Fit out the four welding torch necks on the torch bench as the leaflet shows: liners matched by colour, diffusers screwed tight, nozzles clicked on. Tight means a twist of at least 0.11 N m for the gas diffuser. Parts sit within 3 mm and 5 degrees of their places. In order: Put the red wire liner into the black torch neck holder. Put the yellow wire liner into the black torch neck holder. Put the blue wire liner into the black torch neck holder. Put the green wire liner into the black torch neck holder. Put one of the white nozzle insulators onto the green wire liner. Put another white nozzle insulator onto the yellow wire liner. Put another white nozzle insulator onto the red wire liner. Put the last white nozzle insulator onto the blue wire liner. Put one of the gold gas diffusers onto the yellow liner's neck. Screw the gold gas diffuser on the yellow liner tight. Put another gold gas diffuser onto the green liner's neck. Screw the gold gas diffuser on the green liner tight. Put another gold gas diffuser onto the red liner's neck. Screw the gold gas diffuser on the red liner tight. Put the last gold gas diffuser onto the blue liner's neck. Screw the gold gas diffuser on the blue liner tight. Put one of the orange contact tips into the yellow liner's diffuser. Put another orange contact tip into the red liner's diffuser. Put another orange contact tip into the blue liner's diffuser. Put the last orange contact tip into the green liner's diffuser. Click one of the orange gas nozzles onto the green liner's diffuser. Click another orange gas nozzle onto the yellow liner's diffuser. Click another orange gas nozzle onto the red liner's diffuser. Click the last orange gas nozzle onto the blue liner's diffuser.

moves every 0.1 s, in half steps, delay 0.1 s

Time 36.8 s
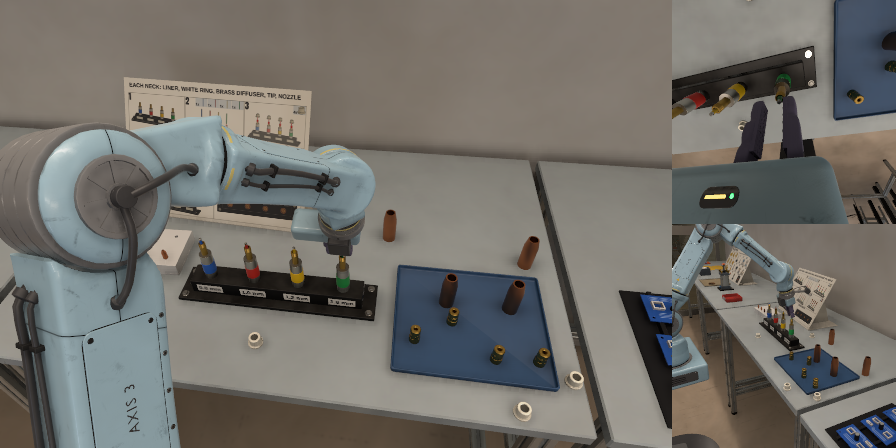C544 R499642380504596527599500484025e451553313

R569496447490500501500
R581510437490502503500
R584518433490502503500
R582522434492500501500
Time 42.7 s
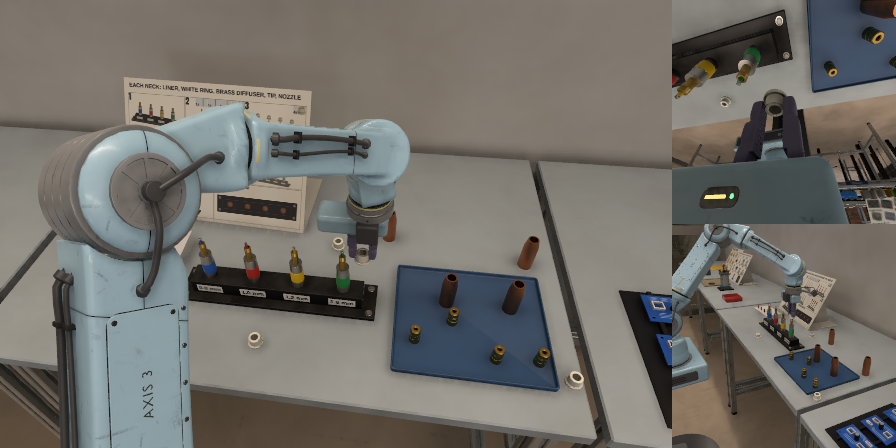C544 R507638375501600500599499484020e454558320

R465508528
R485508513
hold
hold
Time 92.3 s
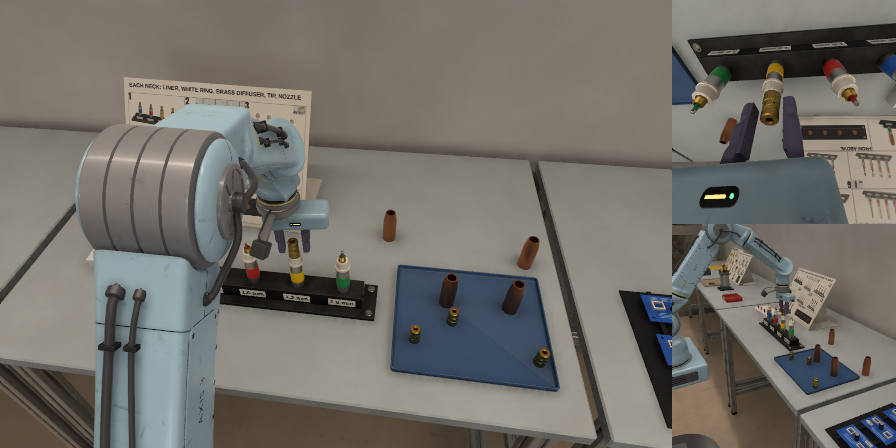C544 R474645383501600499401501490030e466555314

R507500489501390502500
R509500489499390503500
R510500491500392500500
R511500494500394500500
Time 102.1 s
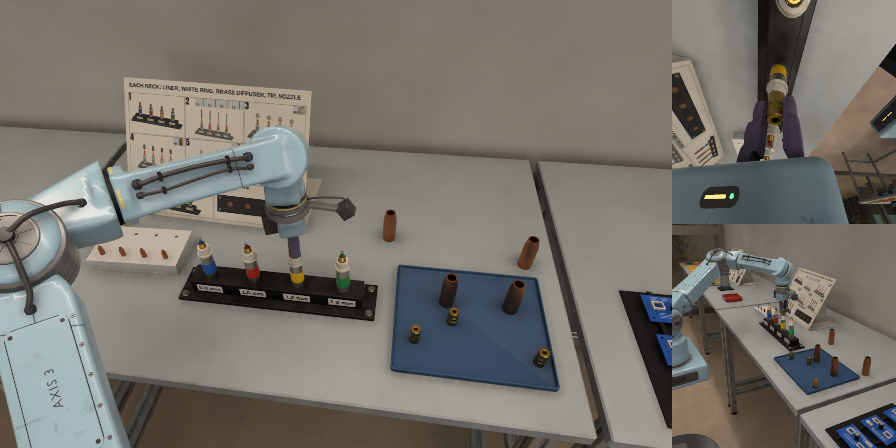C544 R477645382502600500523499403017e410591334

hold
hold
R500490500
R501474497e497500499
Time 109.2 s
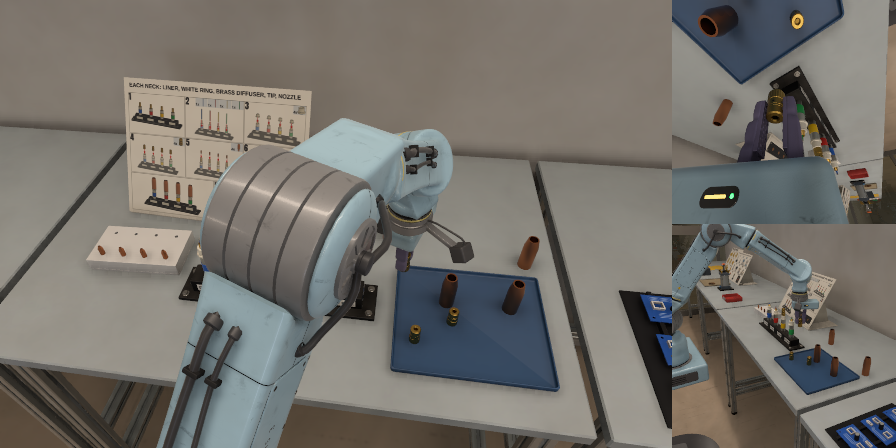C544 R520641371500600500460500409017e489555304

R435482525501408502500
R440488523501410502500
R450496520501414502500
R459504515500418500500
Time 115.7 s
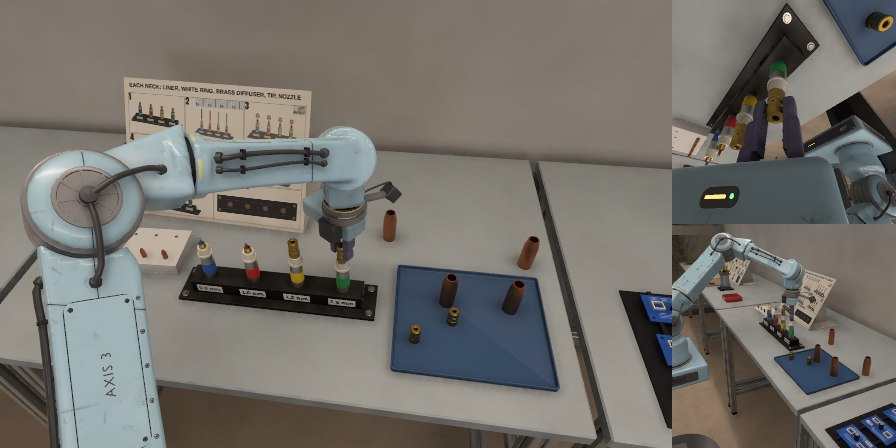C544 R499644379500600500572500430021e435574332

hold
R500500500500498500500
R503502497500490500500
R507504496497478499500
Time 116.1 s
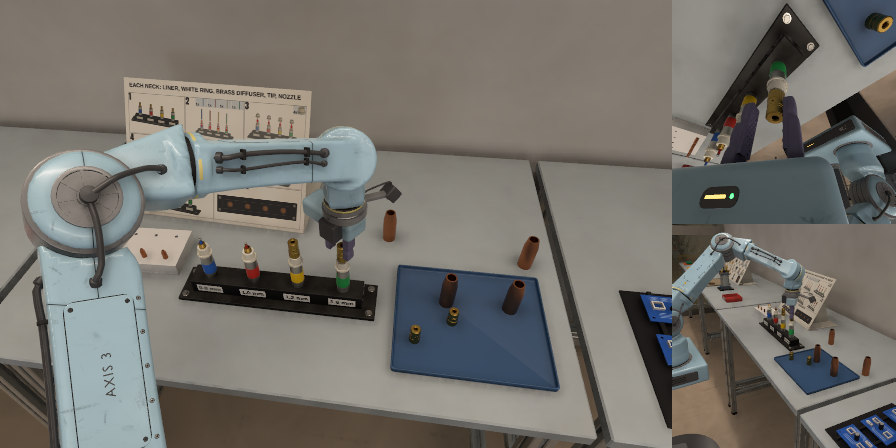C544 R499644379500600500573500431030e435574332

R510502499497458499500
R508500504500438500500
R505500509501416502500
R502500512499398503500
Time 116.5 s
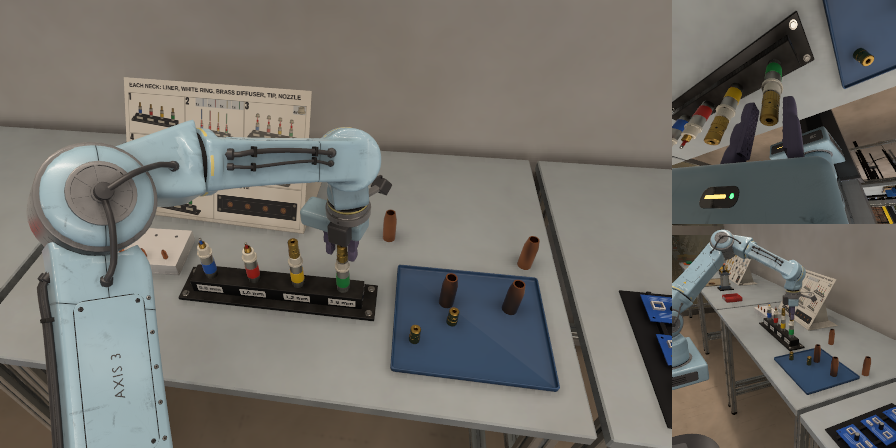C544 R501645379501600499593499463030e439570331

R502500514498388501500
R500500513500390500500
R496500514501388502500
R494498513499388503500
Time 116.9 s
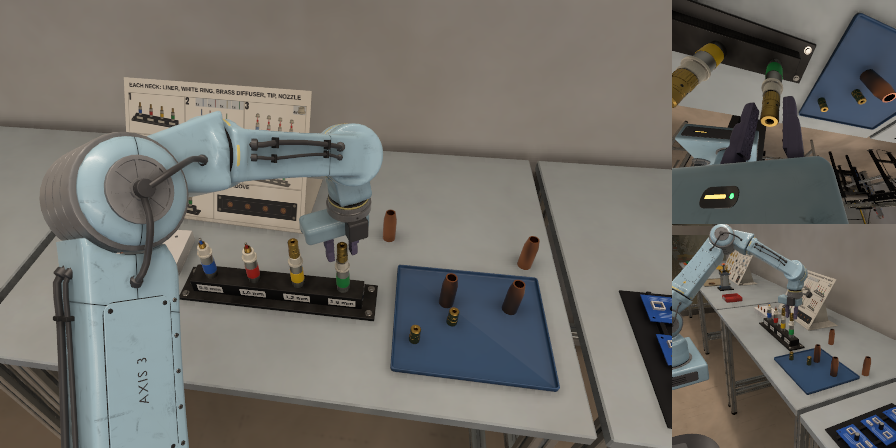C544 R501645382501600500590499544030e448565327

R490500509500388500500
R488500508500388500500
R487500506498388501500
R489500504498388501500
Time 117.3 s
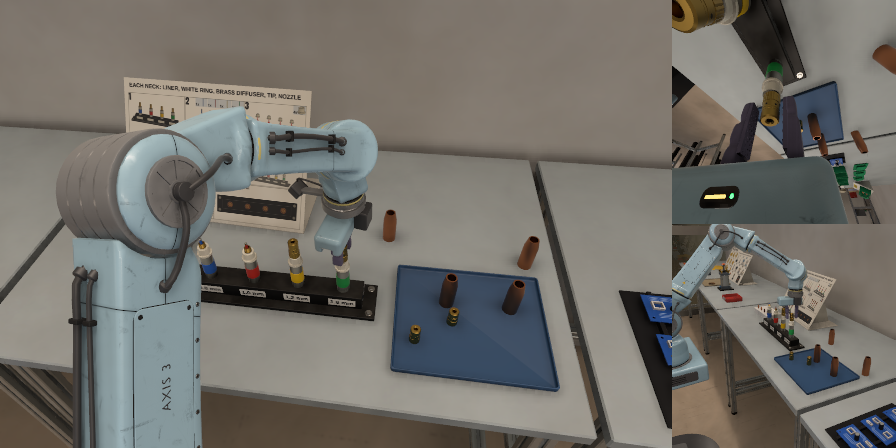C544 R499645384501600499515500599030e458560322

R487500500500388500500
R486500496501386502500
R487500494499388503500
R489500491498388501500
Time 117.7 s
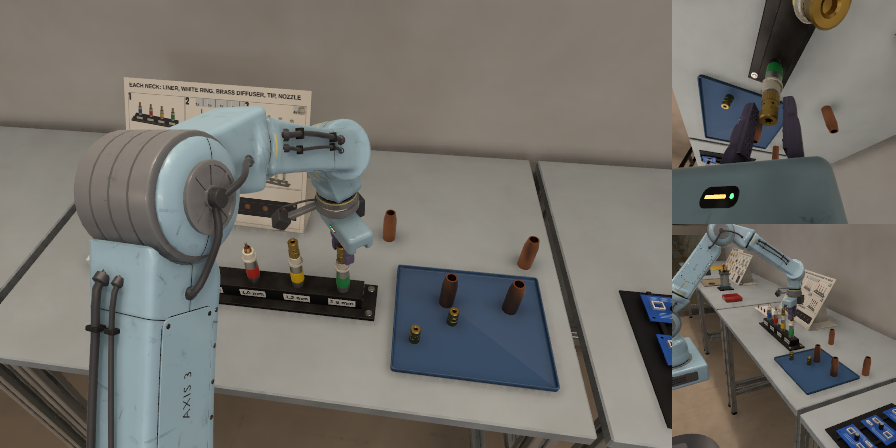C544 R496645384501600500444501583030e463558319

R490500488500390500500
R494500487500388500500
R498500486500388500500
R498500488501388502500
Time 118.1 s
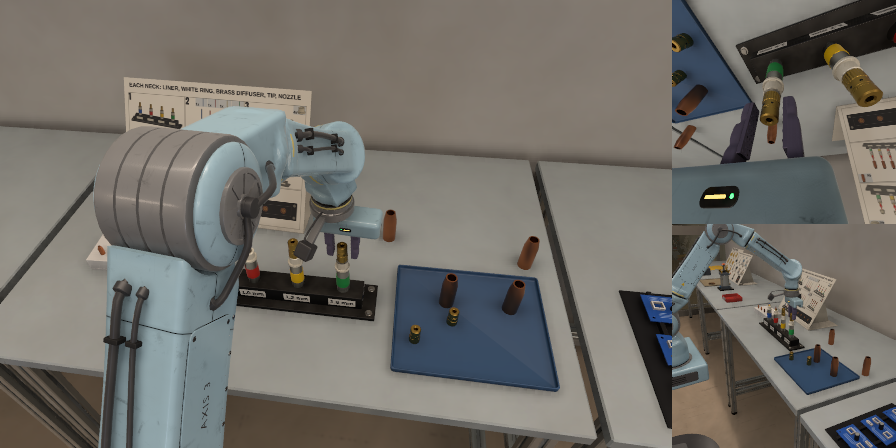C544 R495645381501600500400501502030e470555314

R502498487501386502500
R506500486500388500500
R507500489500390500500
R510500491500394500500
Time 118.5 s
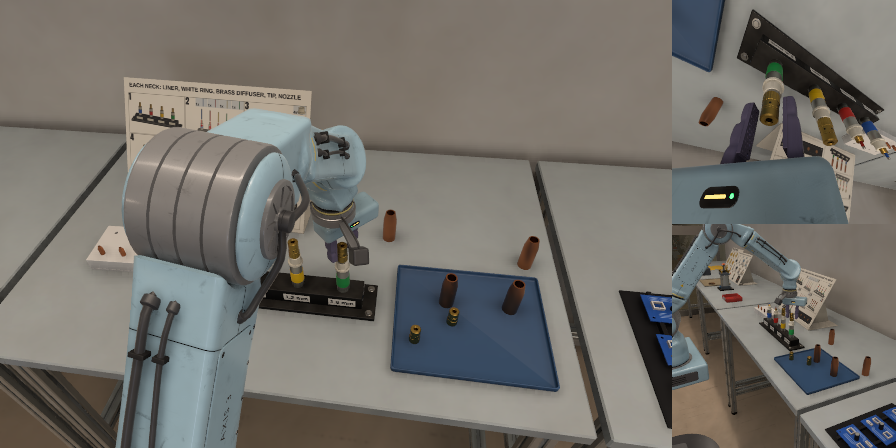C544 R495645378501600500425501434030e476554310

R512500492501392502500
R513500494501394502500
R514500498500392500500
R513500500500394500500e524506497
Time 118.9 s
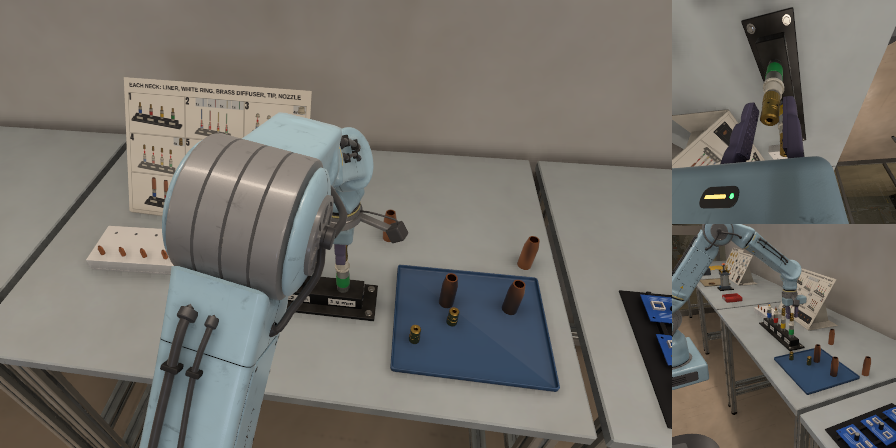C544 R498645377501600500496500400030e483554308

R511500503500402500500
R508500506500418500500
R504500507501438502500
R499500509499458503470
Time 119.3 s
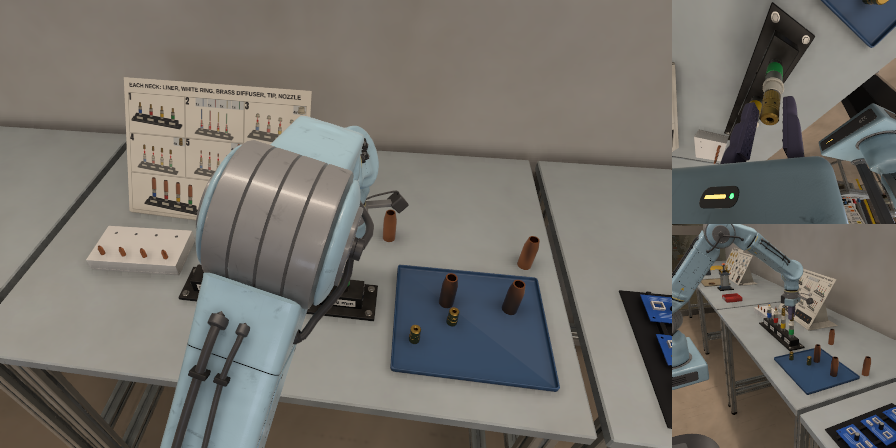C544 R500645378501600500564499423030e489556307

R496500508500478500500
hold
hold
hold
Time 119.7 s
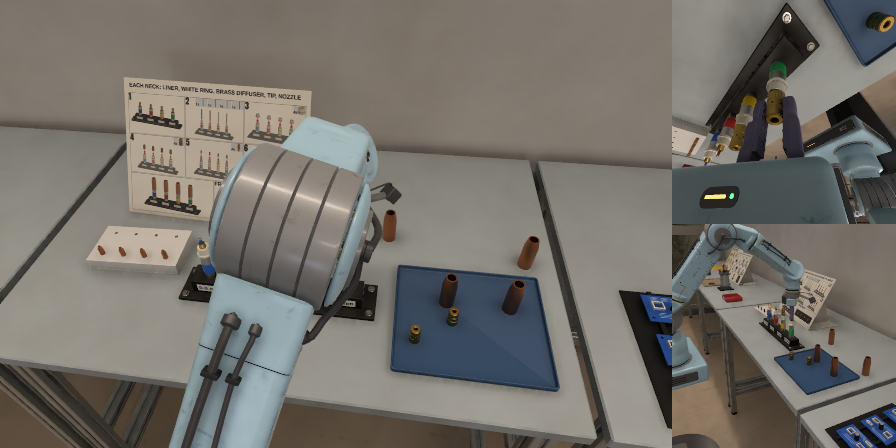C544 R500645379501600500572499430017e489556307

hold
R497500499500518500500
R497500499500540500500
R495500497500564500500
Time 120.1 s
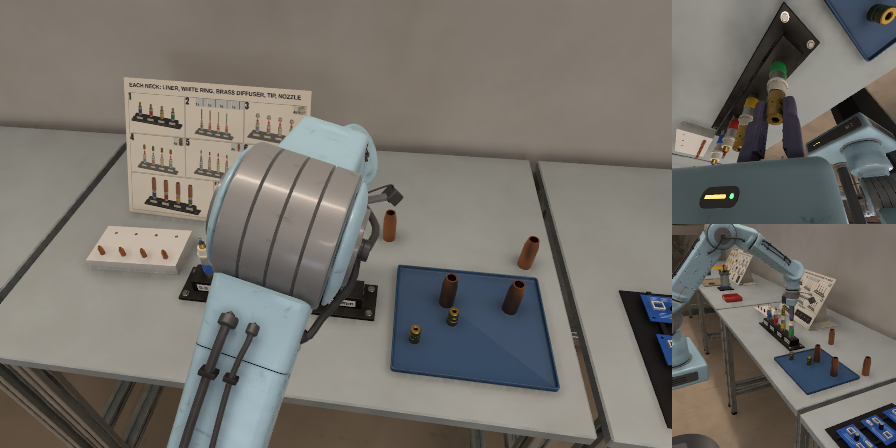C544 R500645379501600500564499424017e489556307

R493500498500584500500
R492500501500596500500
R492500501500606500500
R492500502500610500500
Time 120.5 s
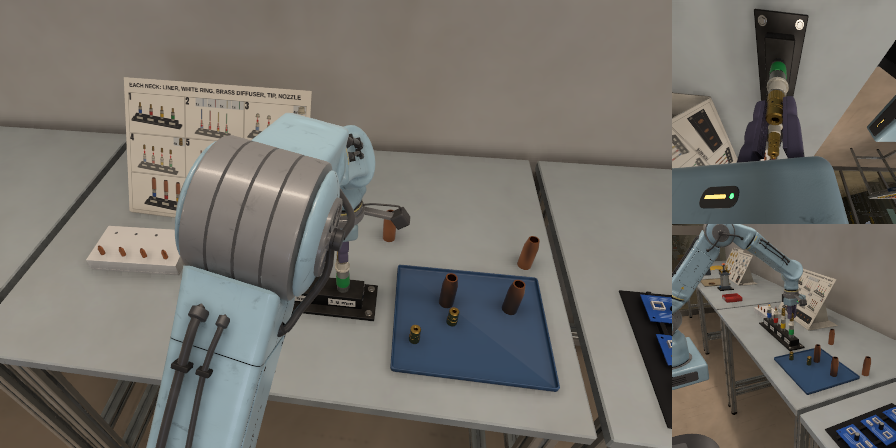C544 R498645378500600500504500400017e484555308

R491500505499610498500
R494500506499608498500
R494500506500610500500
R496500508500608500500
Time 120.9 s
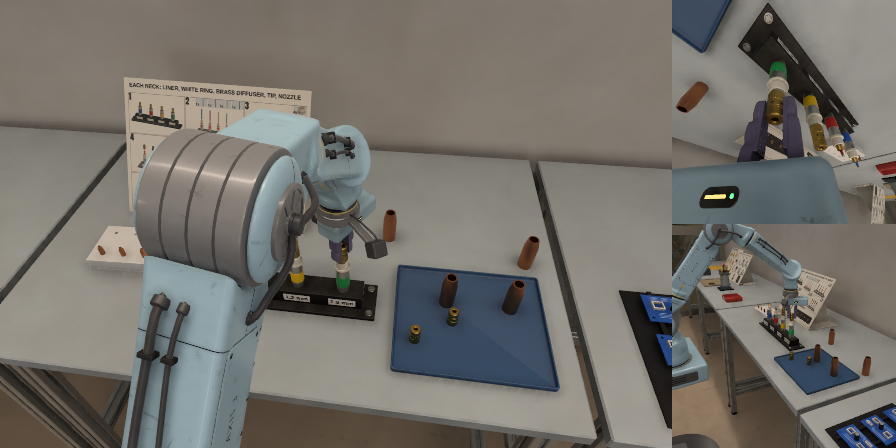C544 R496645379501600500429500430017e477554310

R497500509500608500500
R499500509499612498500
R501500510499614498500
R503502510500616500500
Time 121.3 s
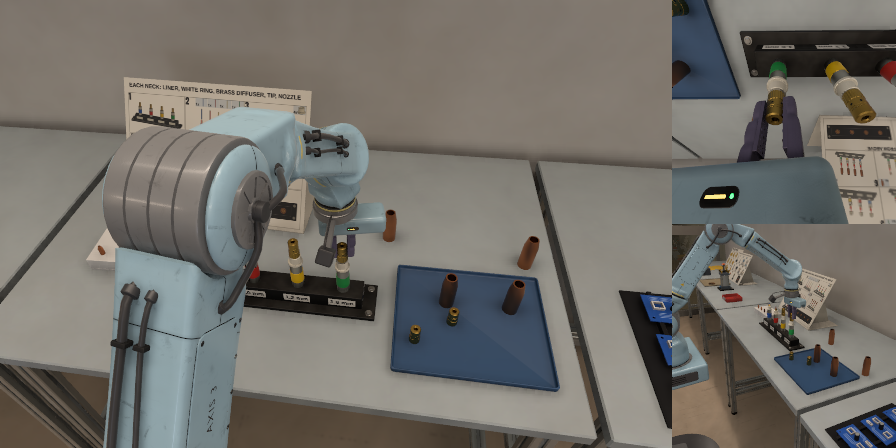C544 R496645381501600500400501507017e471555313

R504502507500614500500
R506502506499616498500
R508502506499614498500
R508502504500616500500
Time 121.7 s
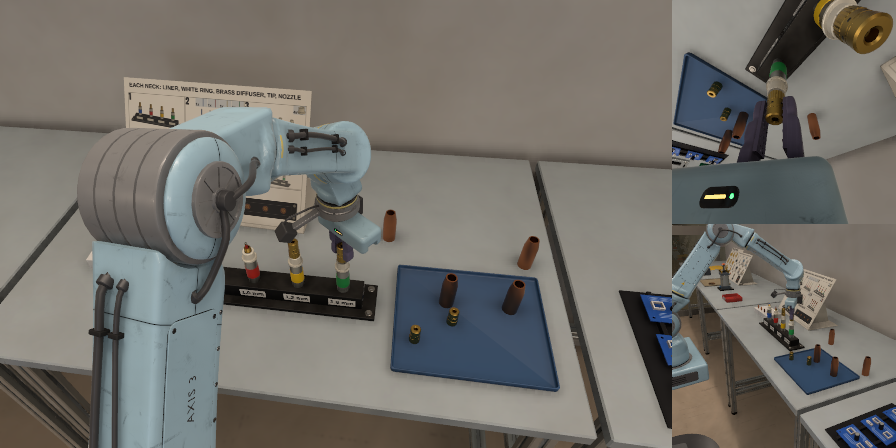C544 R497645382501600500441501581017e464557317

R509500501500614500500
R508500499499616498500
R508500498499614498500
R507500496499616498500
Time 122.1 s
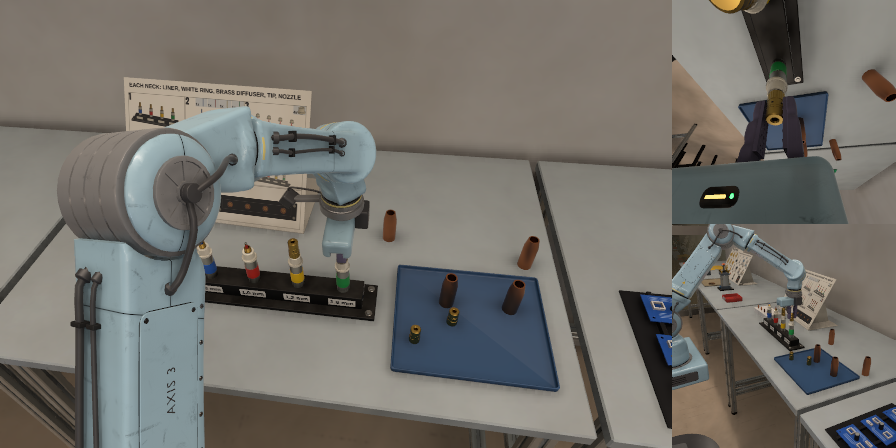C544 R499645382501600499534500594017e456560322

R506500494502616499500
R504500492502616499500
R502500493501616497500
R499500492499614498500
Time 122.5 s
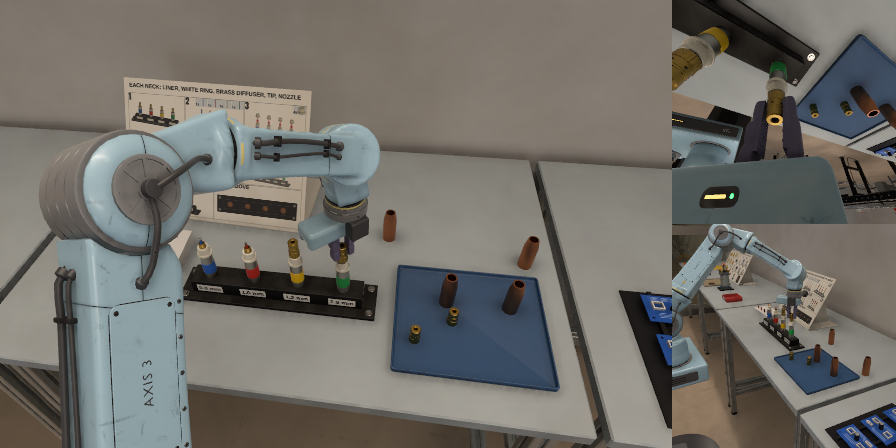C544 R500645381501600500590500543017e450563325

R499500492502612499500
R498500492502608499500
R496500493501600497500
R494500495499580498500
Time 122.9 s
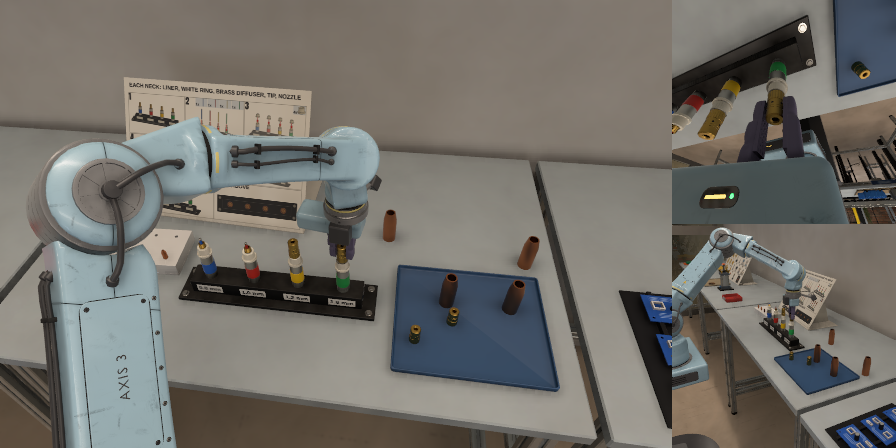C544 R500645379500600499593499463017e441568329

R495500497500560500500
R497500499500536500500
R497500499500514500500
hold
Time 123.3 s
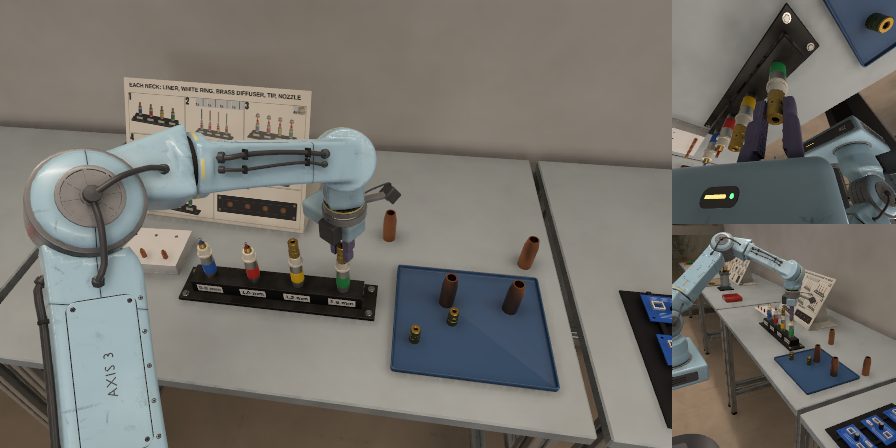C544 R499645379501600499571499430017e436573332

hold
R498500501500498500515
R498500501500498500513
hold
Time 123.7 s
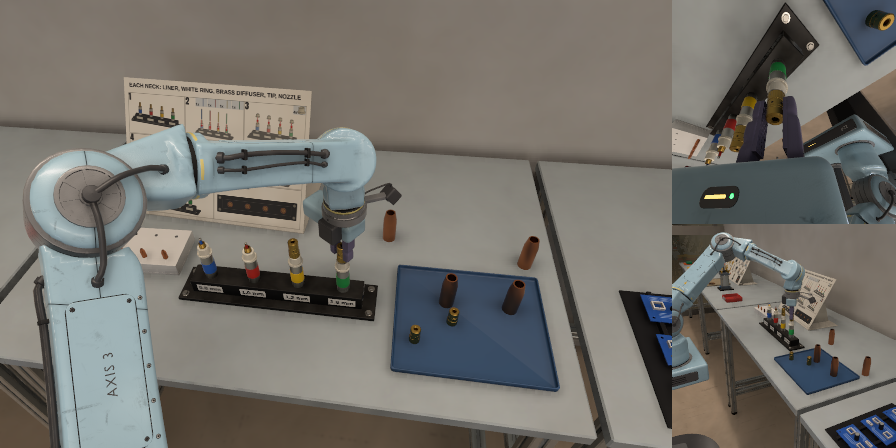C544 R499645379501600499571499429021e436573332

hold
R500500500500496500500
R504500499500486500500
R510500497500472500500
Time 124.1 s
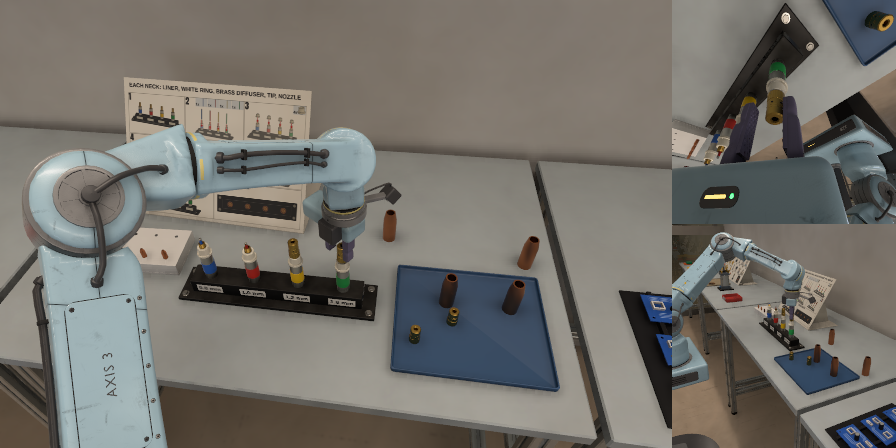C544 R499645379501600499574499433030e436573332

R510500499500452500500
R508500504500432500500
R505500509498410501500
R504500511498394501500
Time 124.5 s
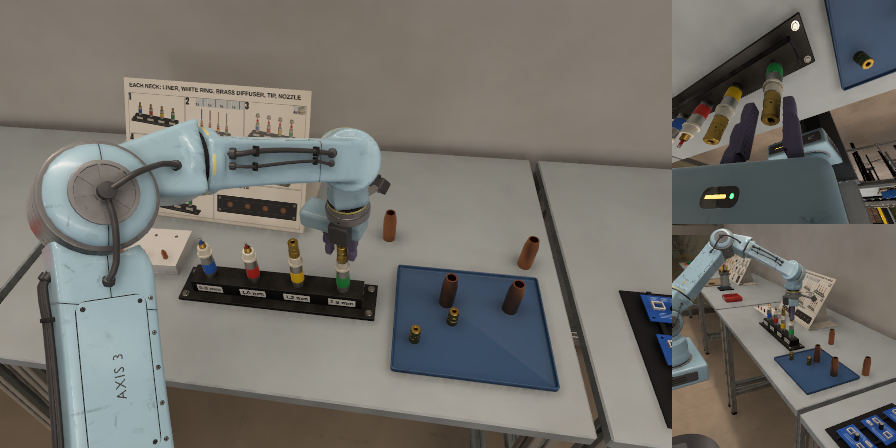C544 R501645379501600500594499466030e440569330

R502500514499388503500
R498500513499390503500
R496500514500388500500
R493500511500388500500
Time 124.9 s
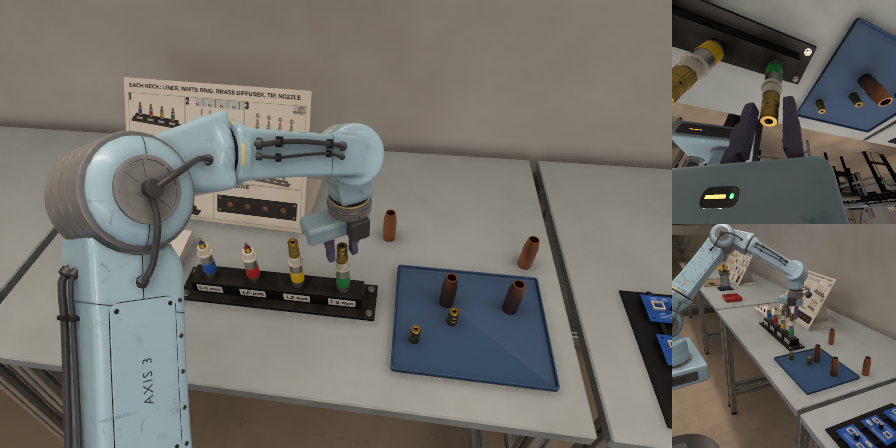C544 R501645382501600499588500548030e450564326

R490500509500388500500
R488500508498388501500
R487498504498390501500
R486500502499388503500
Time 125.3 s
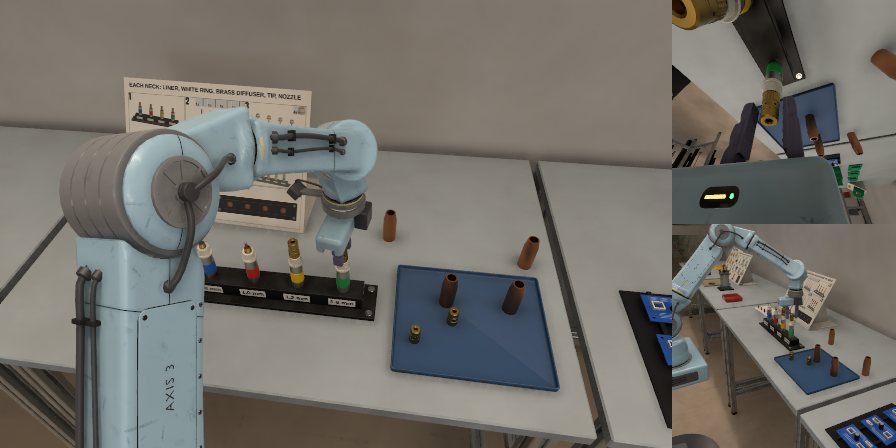C544 R499645384501600499521500598030e457561322

R487500498501390502500
R486500496500388500500
R487500494500386500500
R489500491498386501500
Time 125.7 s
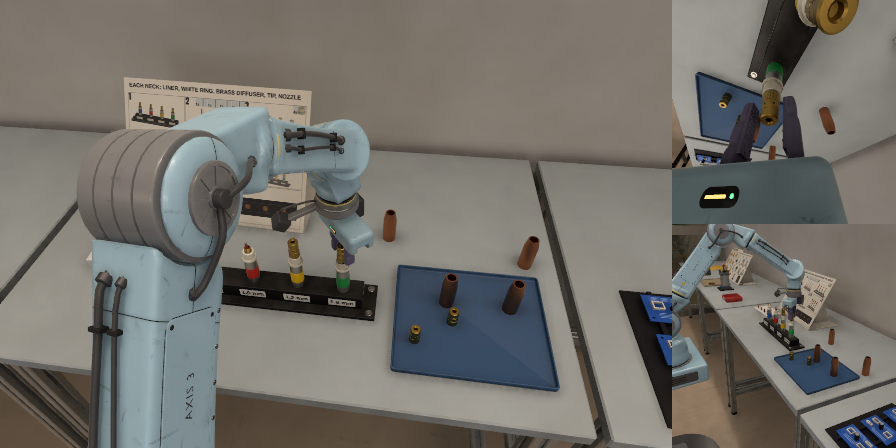C544 R496645383501600500440501580030e464558318

R493500490500390500500
R494500487501390502500
R498500486498390501500
R500500487500388500500e520492485
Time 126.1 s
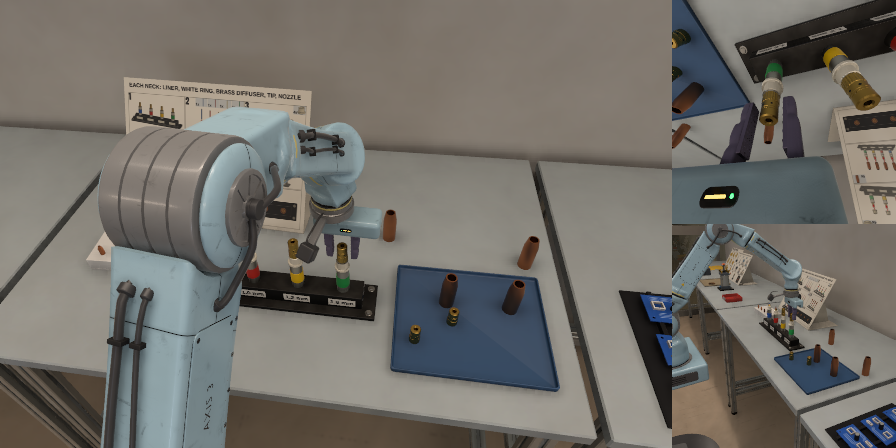C544 R495645381500600500400501509030e470555314

R502498487501386502500
R506498486501388502500
R509500489500392500500
R510500491500392500500
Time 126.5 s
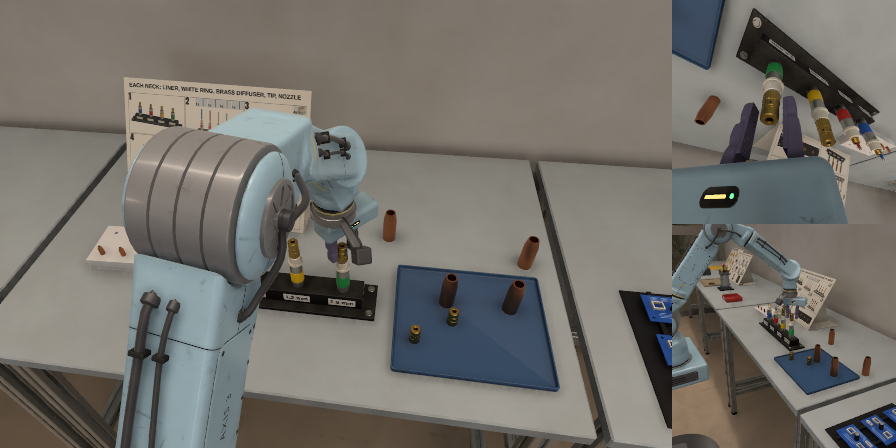C544 R495645378500600500428500431030e476554311

R511500494500394500500
R513500496501392502500
R514500498501392502500
R515500500500394500500
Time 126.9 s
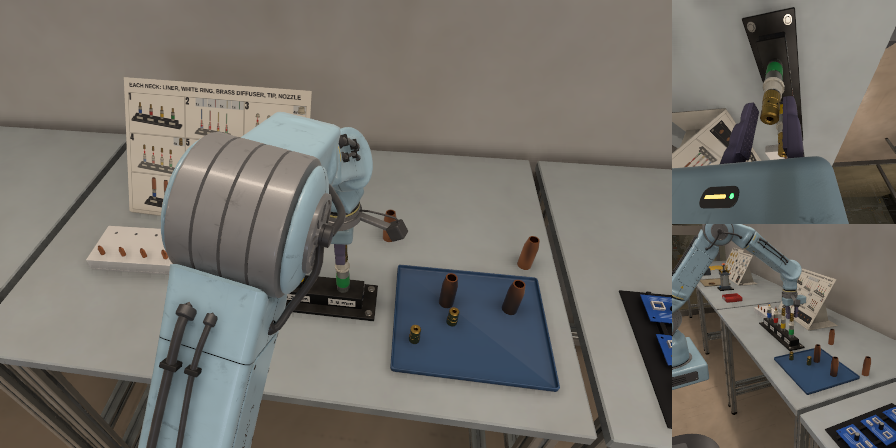C544 R498645377501600500501500400030e482554308

R509500503500406500500
R508500506500420500500
R504500507501442502500
R497500509501464502470
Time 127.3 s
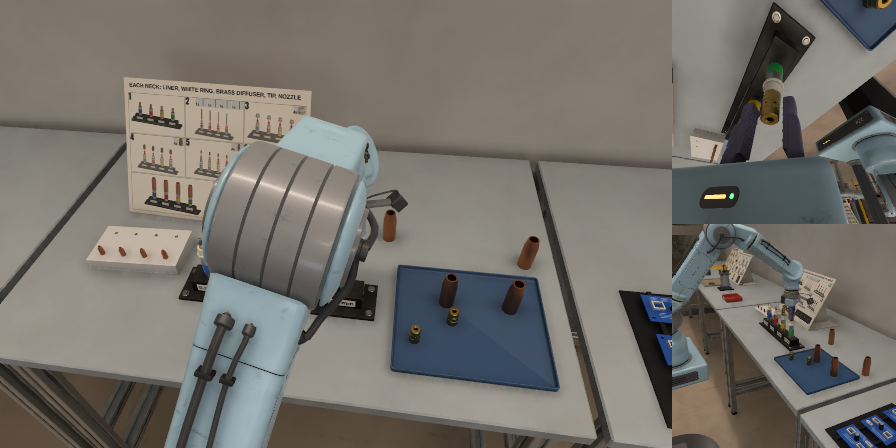C544 R500645378501600500563499422030e489556307

R496500508500482500500
hold
hold
hold
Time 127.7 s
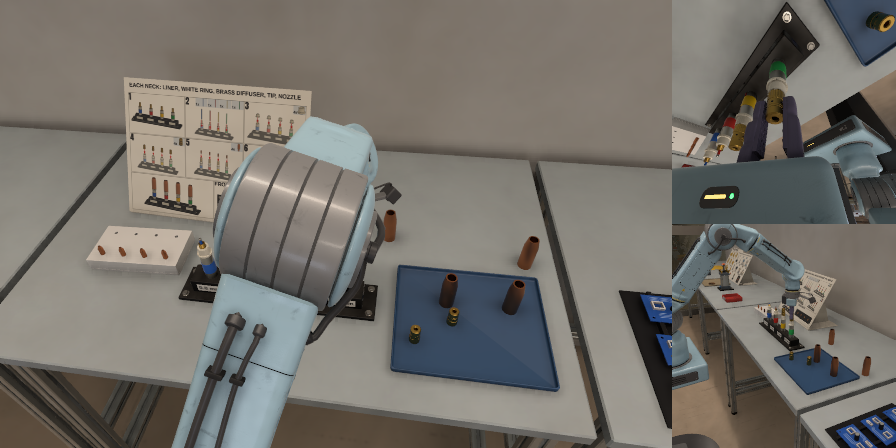C544 R500645379501600500572499430017e490557307

hold
R498500501500518500500
R497500499500540500500
R496502499500562500500
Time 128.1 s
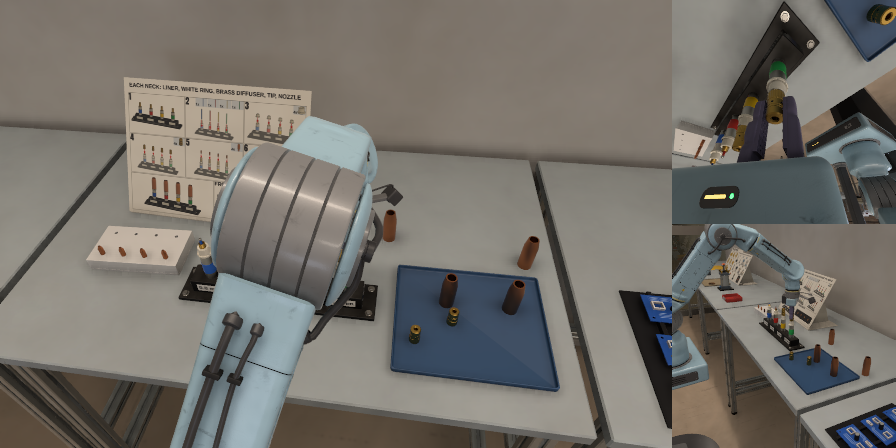C544 R499645379501600500564499424017e490556307

R493502498500580500500
R494502500500594500500
R492502501499602498500
R492502502499604498500
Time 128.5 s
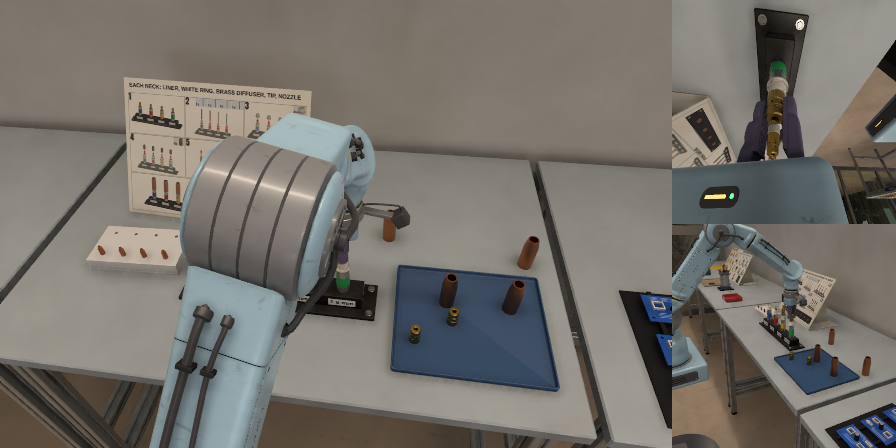C544 R498645378500600500506500400017e485555308

R493502504499608498500
R494502506500612500500
R494502506500612500500
R496502508499608498500
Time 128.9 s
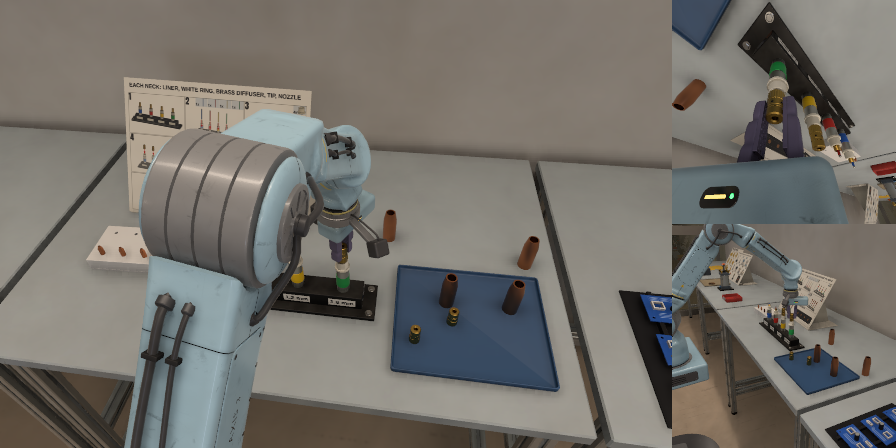C544 R496645379500600500431500428017e478554310

R497502509499610498500
R499502509500612500500
R501502508500612500500
R502502508499610498500
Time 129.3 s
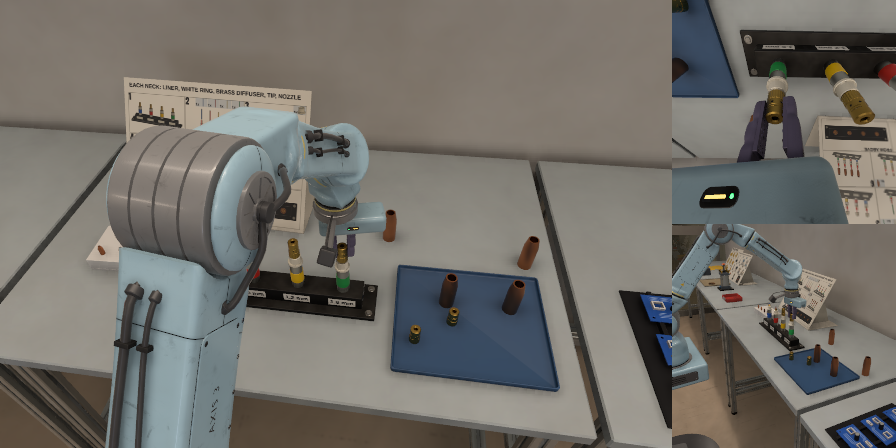C544 R496645381500600500400500503017e472555313

R504502507499610498500
R506502506499612498500
R508502506500612500500
R508502504500610500500
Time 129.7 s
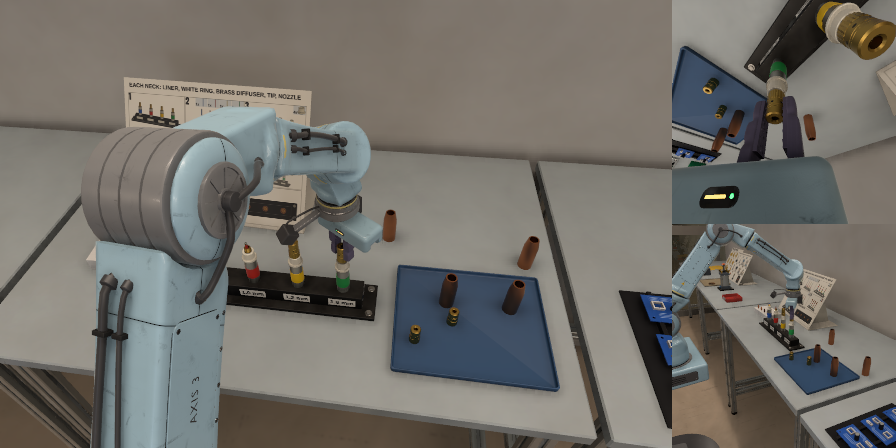C544 R497645382501600500436501576017e465556317

R509502501499610498500
R509502501499612498500
R508502499500610500500
R508502498502610499500
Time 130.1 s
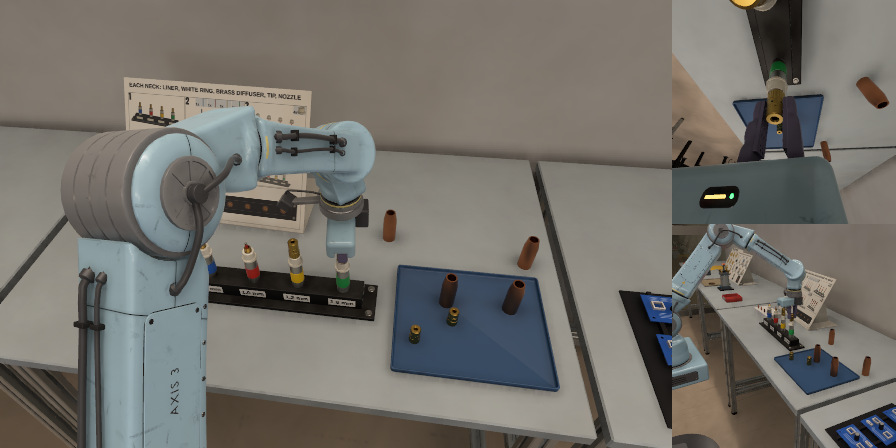C544 R498645382501600499513500599017e459559320

R507502496501612497500
R506502494499612498500
R505502494500610500500
R502502493502608499500e456524520
